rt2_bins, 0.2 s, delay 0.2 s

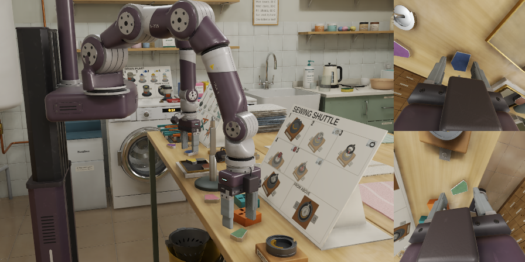R 364 -502 49, -1 0 -100, -89 -46 0, 65. L 369 252 29, 0 0 -100, 47 -88 0, 62. Base. Camera 109 -1363 461, 17 96 -22, 98 -18 -2

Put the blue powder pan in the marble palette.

0 128 128 128 128 128 128 80 128 129 128 128 128 128 87 128 128 128
